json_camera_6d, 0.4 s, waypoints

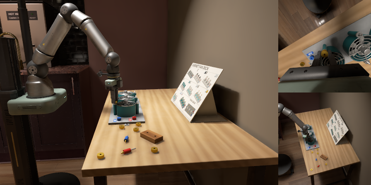R -134 44 1053, 2 97 23, 34 -22 92, 23. Camera 374, -2 -97 -23
{"arm": {"position": [-0.134, 0.044, 1.053], "rotation": [-0.942, -0.055, 0.332, 0.336, -0.223, 0.915], "gripper": 0.023}}

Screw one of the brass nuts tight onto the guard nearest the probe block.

{"arm": {"position": [-0.135, 0.047, 1.054], "rotation": [-0.816, -0.114, 0.567, 0.578, -0.199, 0.792], "gripper": 0.038}}
